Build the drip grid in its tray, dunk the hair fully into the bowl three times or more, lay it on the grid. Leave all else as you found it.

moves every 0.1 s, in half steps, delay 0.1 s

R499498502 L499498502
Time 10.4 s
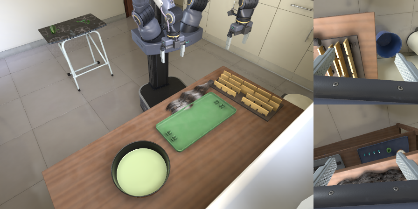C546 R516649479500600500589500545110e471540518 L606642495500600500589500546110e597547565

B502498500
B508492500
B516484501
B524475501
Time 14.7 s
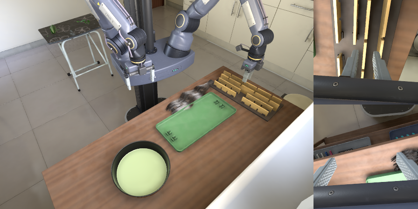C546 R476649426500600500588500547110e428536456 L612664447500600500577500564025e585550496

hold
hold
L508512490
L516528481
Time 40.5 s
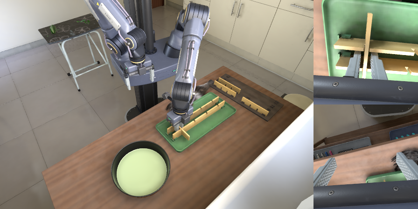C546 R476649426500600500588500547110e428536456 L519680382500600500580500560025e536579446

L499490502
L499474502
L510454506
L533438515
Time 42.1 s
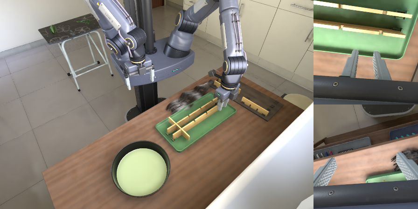C546 R476649426500600500588500547110e428536457 L573668404499600500578501563026e567560465

L601496543500498500500
L599496543500498500500
L601496543
L599496543500498500500
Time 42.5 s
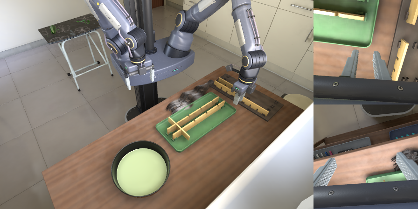C546 R476649426500600500588500547110e428536456 L594667412500600500577500564026e578560472

L582498536
L559498525
L535498516
hold
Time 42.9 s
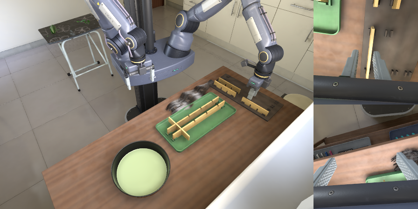C546 R476649426500600500588500547110e428536456 L611667419499600500577501564026e586562477

L501498503
hold
hold
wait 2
L496500500
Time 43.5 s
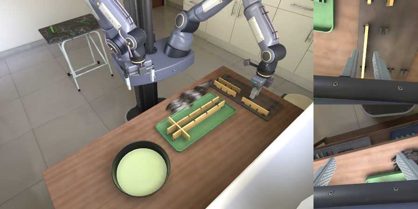C546 R476649426500600500588500547110e428536456 L613667420500600500576500564026e587562478

hold
hold
hold
L508510490
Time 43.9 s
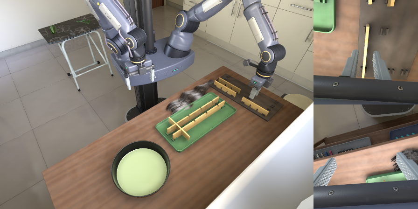C546 R476649426500600500588500547110e428536456 L613667420500600500577500564026e586562478

L516524481
L519544477
L518554481501498498500
L511554489
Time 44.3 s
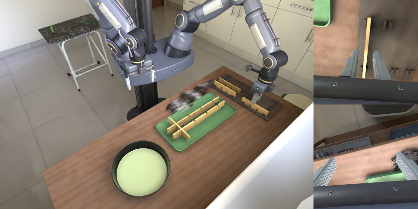C546 R476649426500600500588500547110e428536456 L617675415500600500576500565026e589570472

L503542497
L500522500
hold
L499498502
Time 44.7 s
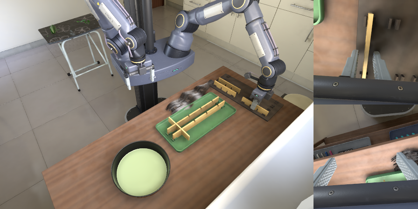C546 R476649426500600500588500547110e428536457 L617681415500600501576499565026e590573470

L499498502498500499474
hold
hold
hold
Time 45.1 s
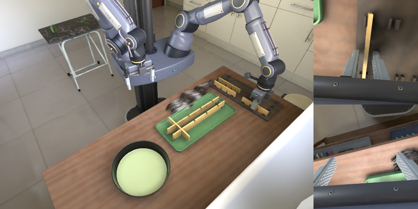C546 R476649426500600500588500547110e428536456 L617681415501600500576500565016e590573470

hold
hold
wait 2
L499482502
L497462501
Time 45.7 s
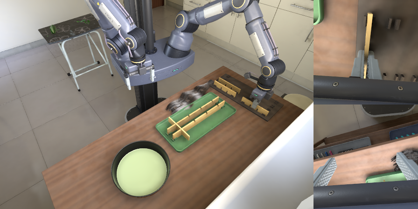C546 R476649426500600500588500547110e428536456 L617681415501600500576500565005e590573470

L490434498
L476422495
L445444487500502500500
L414478479
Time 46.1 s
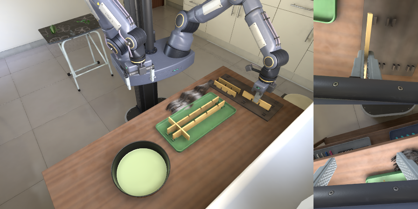C546 R476649426500600500588500547110e428536456 L614668414501600499576500565005e587566473

L396498475502502501500
L394500474500502500500
L396500475500502500500
L396502475499502502500
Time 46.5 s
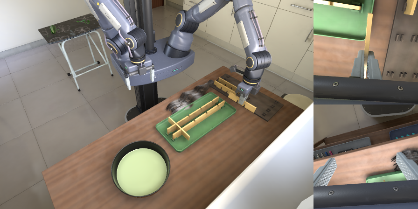C546 R476649426500600500588500547110e428536456 L593667409501600500577499564005e578562470

L397502473499502502500
L399500474
L396500475500504500500
L394500474
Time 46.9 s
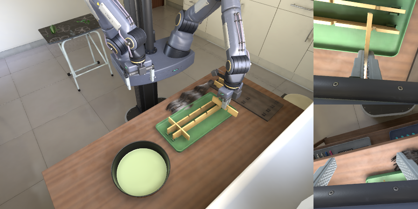C546 R476649426500600500588500547110e428536456 L571668403500600500578500563005e568560465

L396500475
L396500475499502502500
L400500476
L404500476
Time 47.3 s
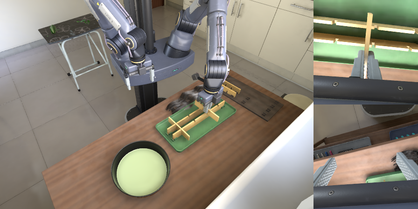C546 R476649426500600500588500547110e428536456 L549668397500600500579500561005e556561460

L427500483498502499500
L451500488
L478500496
hold
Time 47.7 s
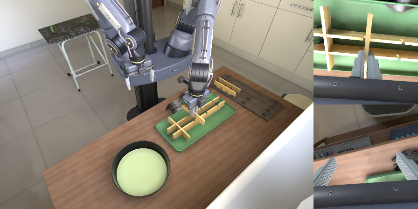C546 R476649426500600500588500547110e428536456 L535668393500600499580500560005e547563456

hold
L501498503
hold
hold
L503498503
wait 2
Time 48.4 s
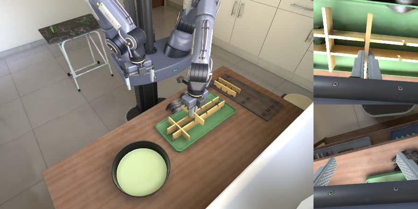C546 R476649426500600500588500547110e428536456 L535668393500600499580500560005e547563456

hold
L499510502
L499522502
L501530503502500501500
L501530503
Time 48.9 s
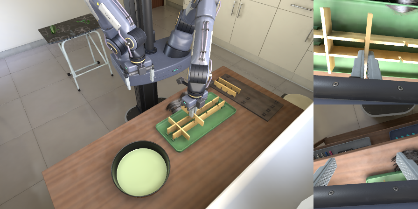C546 R476649426500600500588500547110e428536456 L535671393500600499580500560005e547564455

L499530502
L499526502
L501522503
L501520503
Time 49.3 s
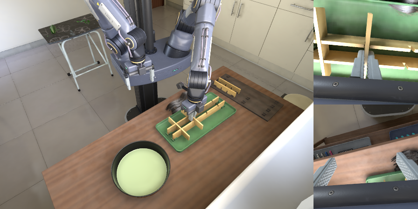C546 R476649426500600500588500547110e428536456 L535677393500600500580500560005e547568453

L501512503
hold
hold
L501502503500500500521
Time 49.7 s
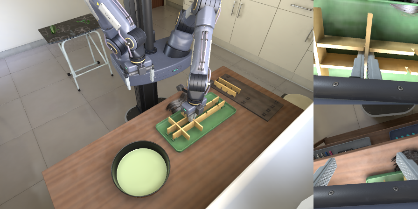C546 R476649426500600500588500547110e428536456 L535680393500600500580500560005e547569452

hold
hold
hold
hold
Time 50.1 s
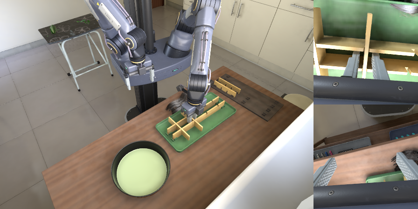C546 R476649426500600500588500547110e428536456 L535680394500600500580500560026e547569451

L499496502
L499488502
L499472502
L506456511
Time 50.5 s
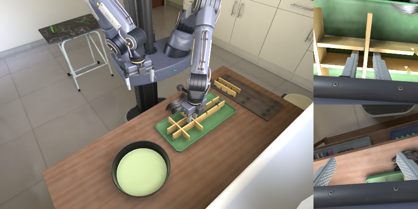C546 R476649426500600500588500547110e428536456 L535679394500600500580500561026e547569452

L520440527
L539446549e533450547
L556468571500498500500e544450551
L564490583e544458551
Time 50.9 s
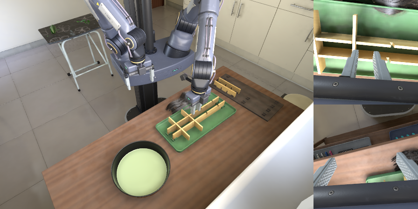C546 R476649426500600500588500547110e428536456 L541668400500600500580500561026e550561459

L567496586500498500500e542464553
L569498587e541466555
L569496587500498500500e539470554
L567496586e539472556
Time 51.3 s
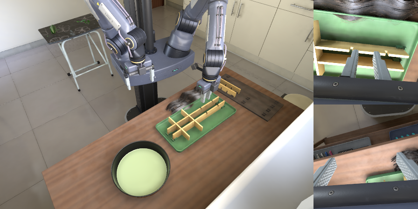C546 R476649426500600500588500547110e428536456 L555668418500600499579501562026e559552470

L567496588501496498500e538476558
L567496588e537480559
L567496586502498501500e533482558
L566498584502498501500e531484557
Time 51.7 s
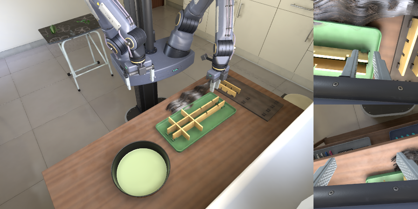C546 R476649426500600500588500547110e428536456 L569667436500600499578500563026e567547483

L566498584
L555498573
L539496554500498500500
L521496529
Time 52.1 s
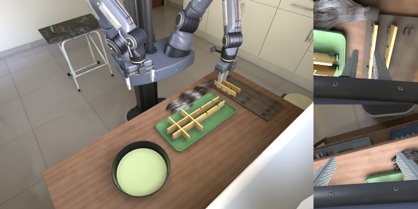C546 R476649426500600500588500547110e428536456 L582667452500600500577500564026e574544495

L509498514
hold
hold
hold
hold
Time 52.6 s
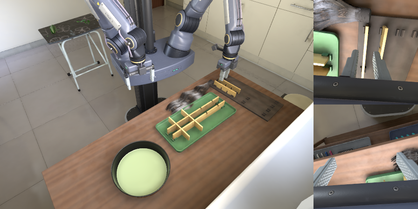C546 R476649426500600500588500547110e428536456 L584667454500600500576500564026e574543498

hold
L498500499
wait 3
L508512490
L516526481
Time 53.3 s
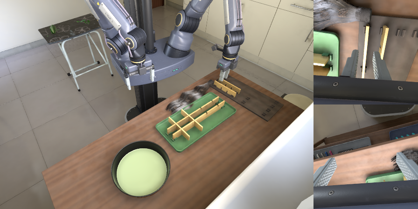C546 R476649426500600500588500547110e428536456 L584667454500600500576500564026e574543497

L519544477
L518554481
L511554489
L503544497
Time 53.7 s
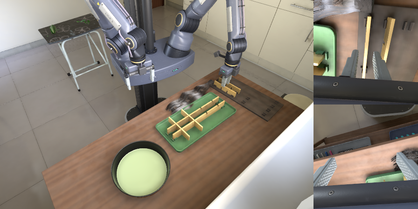C546 R476649426500600500588500547110e428536456 L588675450500600500576500564026e578549489

L499522502
L499506502
hold
L499498502500500500474
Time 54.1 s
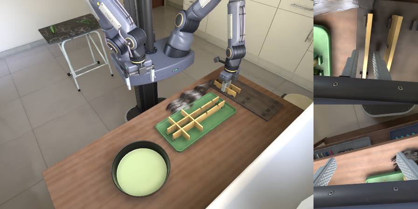C546 R476649426500600500588500547110e428536456 L588681449500600500576500564026e580553484

hold
L499500502
hold
hold
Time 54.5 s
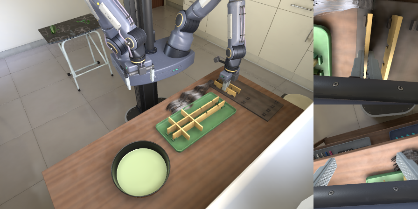C546 R476649426500600500588500547110e428536456 L588681449500600500576500564005e580553484

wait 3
L499480502
L498458499
L489434489
L476424474
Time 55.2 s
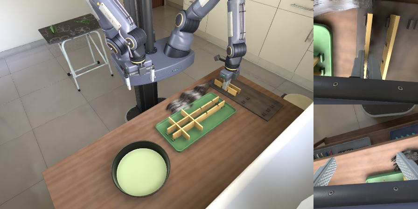C546 R476649426500600500588500547110e428536456 L588676449500600500576500564005e578548489

L454446448
L435480423500502500500
L426502414500504500500
L425504411500504500500
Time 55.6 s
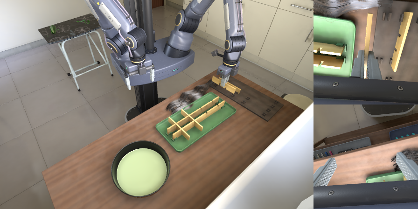C546 R476649426500600500588500547110e428536456 L580667439500600500577500564005e573547487

L424502413500504500500
L424502413
L426502414498504499500
L429502417
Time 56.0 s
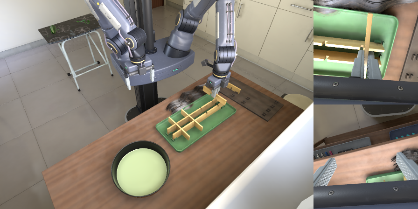C546 R476649426500600500588500547110e428536456 L564668420500600501578499562005e564552473

L444500435
L463500458499502502500
L482500480
hold
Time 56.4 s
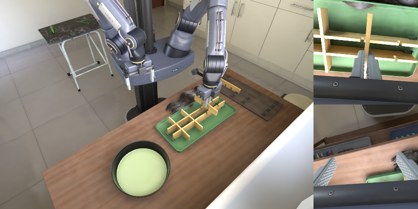C546 R476649426500600500588500547110e428536456 L552668406500600501580499561005e557557464

L499498502
hold
L501500503
L502508501
L503520503
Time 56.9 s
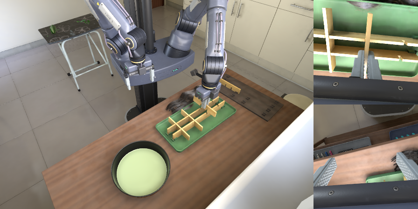C546 R476649426500600500588500547110e428536456 L551668405500600500580500560005e557557463

L501530503
L501534503
L501528503
L501524503498500499500
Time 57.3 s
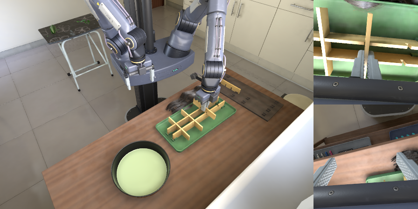C546 R476649426500600500588500547110e428536456 L551674405500600500580500560005e557560461

L499522502
L499522502
L499514502
hold
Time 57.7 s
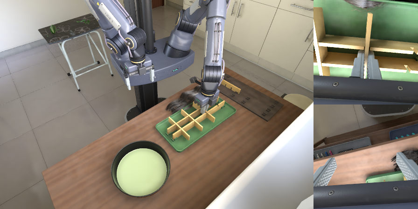C546 R476649426500600500588500547110e428536456 L551679405500600500580500560005e557563458

hold
L501500503500500500521
hold
hold
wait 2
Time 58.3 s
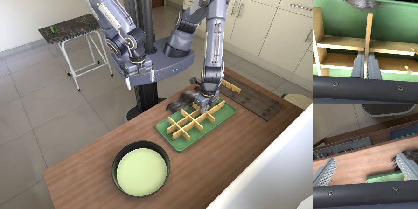C546 R476649426500600500588500547110e428536456 L551680405500600500580500560009e557563458

hold
L499490502
L500472500
L506454511
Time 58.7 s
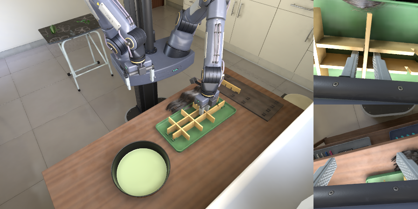C546 R476649426500600500588500547110e428536456 L552679405500600500580500560026e557563458

L520440531
L539446556500498500500
L554472577
L562492588500496500500
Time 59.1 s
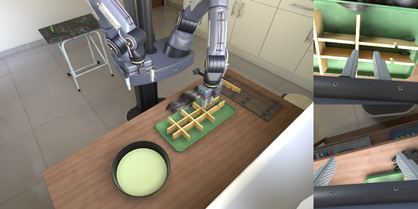C546 R476649426500600500588500547110e428536456 L556669411500600500580500561026e559555467

L563496591
L565496592500498500500
L564496589502498501500
L564496589502496501500
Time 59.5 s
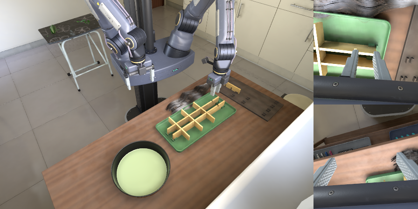C546 R476649426500600500588500547110e428536456 L569668430500600499578500562026e567548480

L564496589
L565496592501498498500
L562496590501498498500
L552496576500496500500
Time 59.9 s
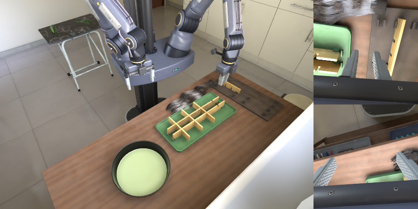C546 R476649426500600500588500547110e428536456 L584667451500600500577500564026e575544496

L539498556
L522498532
L508498514
hold
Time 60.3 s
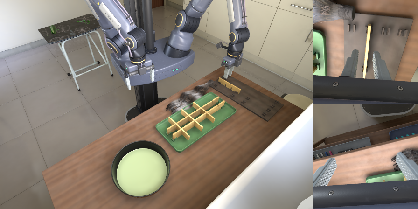C546 R476649426500600500588500547110e428536456 L591667460500600500576500565026e576543502

hold
hold
L508512490
L518526481
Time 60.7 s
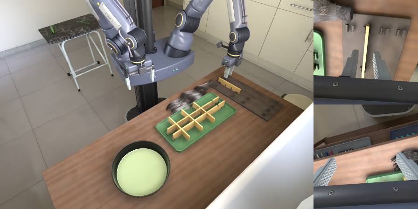C546 R476649426500600500588500547110e428536456 L592667460500600500576500565026e577544501

L519544477
L518554481
L511552489
L503542497
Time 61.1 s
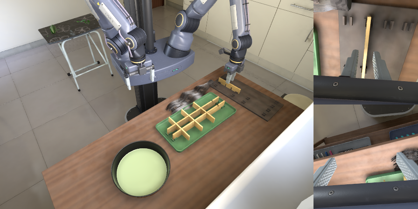C546 R476649426500600500588500547110e428536456 L595675456500600500576500565026e581549493

L499524502
hold
hold
L497498501501500498474
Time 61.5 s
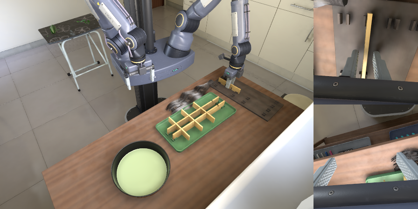C546 R476649426500600500588500547110e428536456 L596681456500600500576500565026e583552488

hold
hold
hold
hold
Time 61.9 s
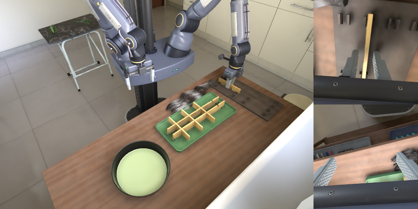C546 R476649426500600500588500547110e428536456 L596681456501600500576499565026e582552488

hold
hold
hold
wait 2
L500484500
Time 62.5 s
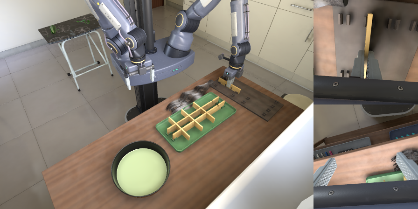C546 R476649426500600500588500547110e428536456 L596681456501600500576499565005e582552488

L500466500
L497438497e486470548
L489424489500502500500e480466552
L469442462e476478517
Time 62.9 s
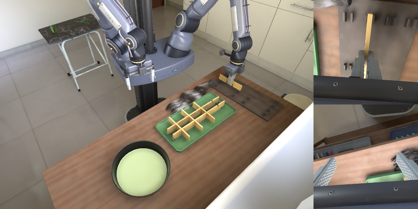C546 R476649426500600500588500547110e428536456 L596672455501600500576499565005e581549493

L450476436500504500500e477498470
L439496419e478510446
L437502418499504502500e476514441
L439504420499504502500e476516441
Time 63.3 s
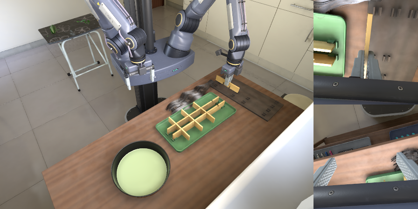C546 R476649426500600500588500547110e428536456 L585667441501600501578499563005e576547490

L440502421
L440502421498504499500
L443502426498504499500
L455502444
